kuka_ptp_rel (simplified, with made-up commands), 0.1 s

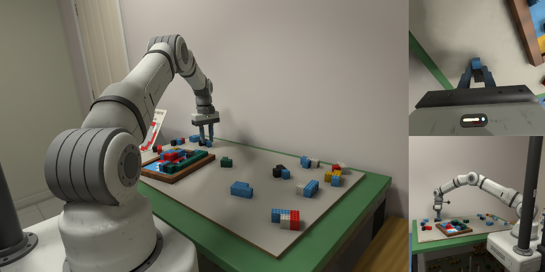R joints -34 60 56 0 64 -37, 650 403 37, 0 0 -100, -95 33 0, 27. Torso joints 553. Base. Camera -61 -403 363, 63 73 -27, 74 -67 -8

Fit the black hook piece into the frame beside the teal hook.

PTP_REL {A1 0.01, A2 0.03, A3 -0.05, A4 0.00, A5 0.03, A6 -0.01}
GRIP(10.5)
